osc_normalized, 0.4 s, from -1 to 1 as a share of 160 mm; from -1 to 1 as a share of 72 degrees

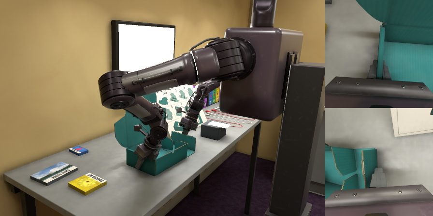R 466 -206 950, 14 36 -92, 5 -93 -36, 0. L 457 127 941, 47 2 -88, 0 -100 -2, 9. Base. Camera -256 914 1474, 59 -77 -25, -79 -61 3

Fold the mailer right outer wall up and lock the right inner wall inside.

[-0.003, 0.166, 0.246, 0.039, -0.014, 0.007, 0.27, 0.000, 0.002, 0.001, 0.000, 0.000, 0.000, 1.00, 0.000, 0.000, 0.000]
